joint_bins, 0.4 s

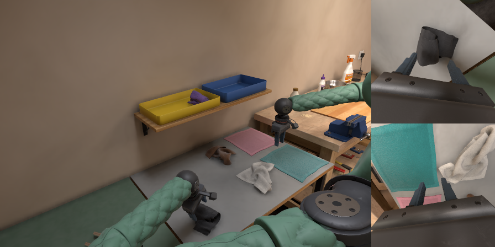R joints 101 69 -109 124 88 -81 49, 620 -361 163, 0 0 -100, -9 100 0, 40. L joints 80 69 -97 133 77 -60 86, 567 235 94, 14 -33 -93, -34 87 -36, 78. Torso joints 654. Camera -49 678 856, 75 -50 -43, -57 -82 -6

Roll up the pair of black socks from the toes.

128 128 128 128 128 128 128 95 138 101 125 121 129 80 141 231 128
